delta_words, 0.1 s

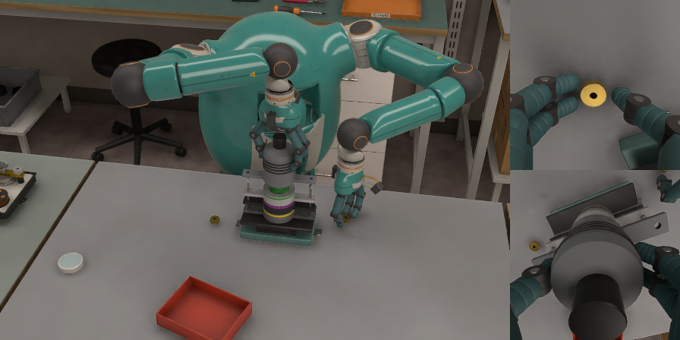R 39 843 1188, 0 100 0, 88 1 -47, 62, tips 0 -39 145, 12 41 147, -12 40 147. L 200 1034 1210, -1 100 1, -59 0 -81, 29, tips 0 24 145, 12 -23 147, -12 -23 146. Base. Camera 1051, -1 59 80, 100 2 0

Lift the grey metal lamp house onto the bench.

R right 0 close 15t500529493i500476496m500477496 L right 0 tipaway 0 open 1t500500500i500500499m500500500 B500500500
